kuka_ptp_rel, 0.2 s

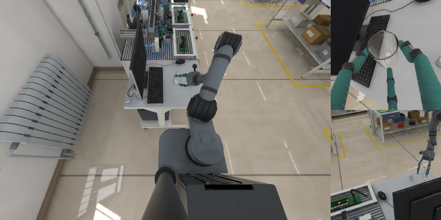R joints -4 28 57 125 98 60 -25, 645 49 156, 56 53 -63, 73 -68 9, 82. Torso joints 855. Camera 1 169 887, 43 0 -90, 0 -100 0

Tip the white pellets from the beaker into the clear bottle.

PTP_REL {A1 0.06, A2 0.16, A3 -0.70, A4 1.40, A5 3.77, A6 0.78, A7 8.12}
GRIP(74.0)
